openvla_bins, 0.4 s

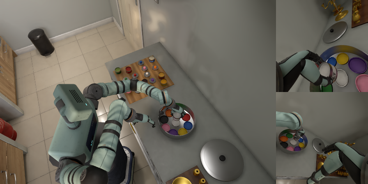R 27 163 936, 9 56 82, 99 2 -12, 81, tips 13 -10 103, 18 89 104, 3 90 105. L 258 154 1209, 9 56 83, -97 -14 21, 46, tips 12 -8 104, 18 -65 105, 3 -67 105. Base. Camera 1232, -9 -56 -82

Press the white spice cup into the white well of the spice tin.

128 128 128 128 128 128 255 128 128 128 128 128 128 128 128 128 132 138 145 128 128 128 98 128 128 128 128 128 128 128 128 128 128 128 128
